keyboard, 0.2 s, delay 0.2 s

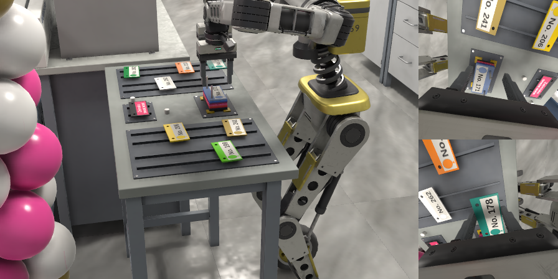R 8 673 1905, 0 100 0, 98 0 19, 55. L 13 658 1670, 0 100 0, -98 0 -20, 67. Base. Camera 765, -1 46 89, 100 1 0

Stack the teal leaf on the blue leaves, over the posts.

R> a2 r5 s43 x6 L> d4 f9 s43
